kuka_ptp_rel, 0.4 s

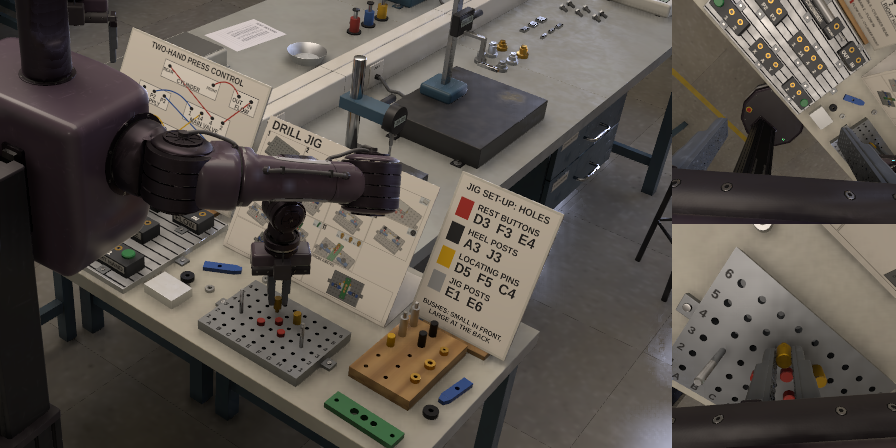R joints 79 43 -111 102 -63 -14 -73, 416 -190 57, 0 0 -100, 64 -77 0, 14. L joints 166 49 -136 123 -84 46 -172, 367 250 453, 0 0 -100, 64 -77 0, 110. Torso joints 872. Base. Camera -858 -992 1274, 73 39 -57, 52 -85 8

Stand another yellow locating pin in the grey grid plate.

R: PTP_REL {A1 -0.67, A2 -0.93, A3 -1.51, A4 -1.58, A5 2.08, A6 -0.15, A7 -0.70}
R: GRIP(7.5)
L: PTP_REL {A1 -0.21, A2 0.16, A3 -0.05, A4 0.24, A5 0.25, A6 -0.31, A7 0.28}
SET_torso({t1 2.2})
